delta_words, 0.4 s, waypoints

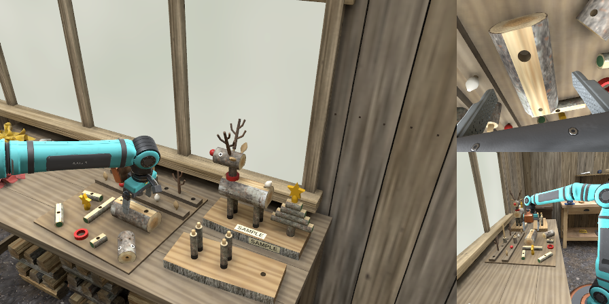R -305 828 1068, -23 96 13, -51 0 -86, 103. Base. Camera 930, 1 50 86, 100 -1 0

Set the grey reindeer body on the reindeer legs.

R left 14 down 63 away 9 tipaway 0
